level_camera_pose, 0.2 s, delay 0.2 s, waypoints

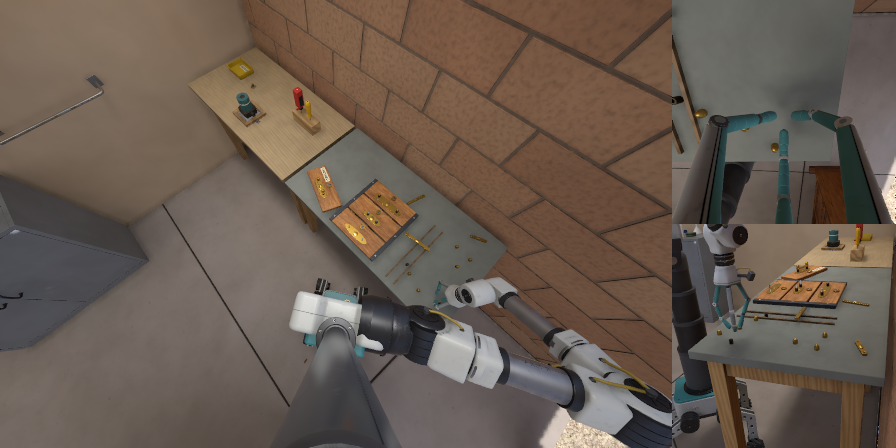R 461 1072 56, 0 100 0, 21 0 -98, 26, tips 0 -20 199, 17 10 200, -17 10 200. Base. Camera 1124, -1 93 36, 100 1 0
R615768264500600500521500402026t500500500i500500500m500500500 B500500500

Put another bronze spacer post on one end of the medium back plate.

R620771258500600500522500403026t500500501
